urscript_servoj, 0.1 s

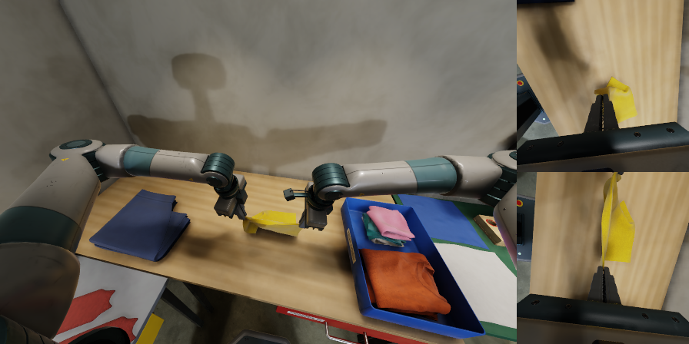R joints 90 32 -100 128 -108 80 8, 500 -84 143, 19 7 -98, 98 0 19, 3. L joints 82 42 -91 131 -110 81 -9, 499 135 143, 19 -13 -97, 97 -14 20, 4. Torso joints 741. Base. Camera 140 15 675, 75 12 -65, 16 -99 0
servoj([1.5628, 0.5511, -1.7434, 2.2273, -1.8892, 1.3923, 0.1417]) # right
rq_move(250) # right
servoj([1.4351, 0.7359, -1.5961, 2.2819, -1.9149, 1.4164, -0.1566]) # left
rq_move(248) # left
set_torso([0.741])
set_base([0.000, 0.000, 0.0000])

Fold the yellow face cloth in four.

servoj([1.5396, 0.5723, -1.7520, 2.2627, -1.8819, 1.3572, 0.1572]) # right
rq_move(254) # right
servoj([1.4050, 0.7445, -1.5942, 2.3071, -1.8943, 1.4147, -0.0778]) # left
rq_move(255) # left
set_base([0.000, 0.000, 0.0003])
